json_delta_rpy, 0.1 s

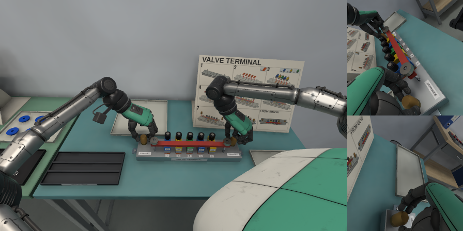R 514 -88 64, -1 1 -100, -41 -91 0, 23, tips 7 29 123, 24 65 125, 6 69 125, -9 40 59, -22 40 53. L 513 246 60, -1 0 -100, 5 100 0, 22, tips 25 -28 124, 23 -69 126, 5 -62 124, -10 -40 59, -22 -40 54. Base. Camera 121 160 535, 73 -3 -68, -1 -100 4

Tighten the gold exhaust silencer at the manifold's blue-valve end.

{"right": {"grip": 0.31, "thumb": {"thumb_x": 1.4, "thumb_y": -0.3, "thumb_z": 0.3}, "index": {"index_x": -0.7, "index_y": 2.2, "index_z": 0.1}, "ring": {"ring_x": 0.0, "ring_y": -1.1, "ring_z": 0.4}}, "left": {"grip": 0.27, "index": {"index_x": 0.1, "index_y": 1.4, "index_z": 0.0}}}
